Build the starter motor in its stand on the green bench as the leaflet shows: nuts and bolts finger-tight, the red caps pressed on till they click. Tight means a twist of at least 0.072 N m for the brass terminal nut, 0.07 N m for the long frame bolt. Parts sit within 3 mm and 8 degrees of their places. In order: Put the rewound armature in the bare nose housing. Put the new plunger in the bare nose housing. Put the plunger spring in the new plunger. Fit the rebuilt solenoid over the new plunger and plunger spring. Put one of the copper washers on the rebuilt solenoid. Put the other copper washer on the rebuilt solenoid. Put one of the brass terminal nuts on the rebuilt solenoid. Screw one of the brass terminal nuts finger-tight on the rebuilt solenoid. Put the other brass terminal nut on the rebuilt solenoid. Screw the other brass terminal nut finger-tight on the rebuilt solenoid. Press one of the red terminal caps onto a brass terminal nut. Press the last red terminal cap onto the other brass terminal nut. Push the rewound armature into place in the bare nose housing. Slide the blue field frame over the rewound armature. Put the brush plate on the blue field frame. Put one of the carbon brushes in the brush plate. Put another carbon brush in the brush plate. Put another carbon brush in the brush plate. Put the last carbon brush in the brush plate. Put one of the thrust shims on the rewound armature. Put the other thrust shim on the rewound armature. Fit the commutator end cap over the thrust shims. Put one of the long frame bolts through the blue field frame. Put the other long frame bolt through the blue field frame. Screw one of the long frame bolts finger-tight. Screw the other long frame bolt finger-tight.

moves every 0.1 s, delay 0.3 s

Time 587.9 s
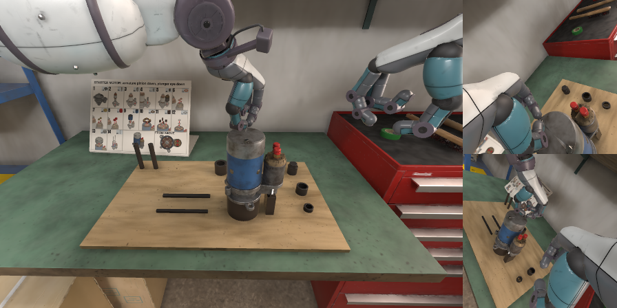C531 R559535326500600500449500586012t524536634i526581636m509554593e660505233 L505549360498600500438499422000t524455633i528430636m509446590e380506304

L501501500499542500500i501506497m500500496
L501502500499543499500t500494498i501507497m500500496e516528517
L502502500499544500500t501494497i501507496m500500496
L501502500499544500500
L501502500499544501500t502493497i501507496m500499497e538517523
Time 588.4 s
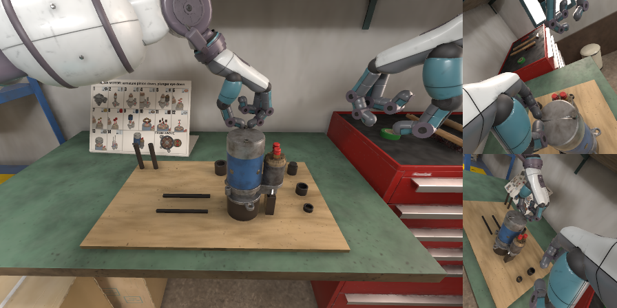C531 R559535326500600500449500586012t524536634i526581636m509554593e660505233 L506549360499600500401499485000t524455633i528431636m509446584e382521310

L501502500499544501500
L501502500499537501500e535506516
L500502501499521501500
hold
hold
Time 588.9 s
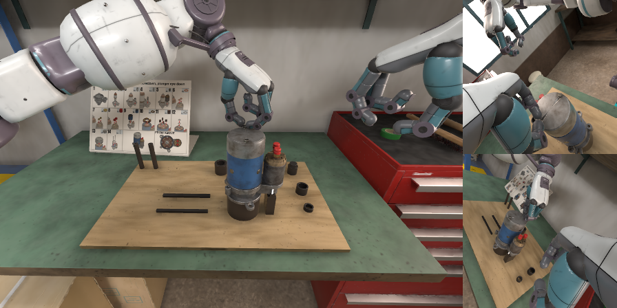C531 R559535326500600500449500586012t524536634i526581636m509554593e660505233 L506549359501600500417500556000t524455633i527431635m509445580e398529320

hold
L500502500499497501500t501496498i501504498
L500502501500493501500t500499500i500501500
L499501501500481500500t500501500i500499500
L499501501500469500500e470494486
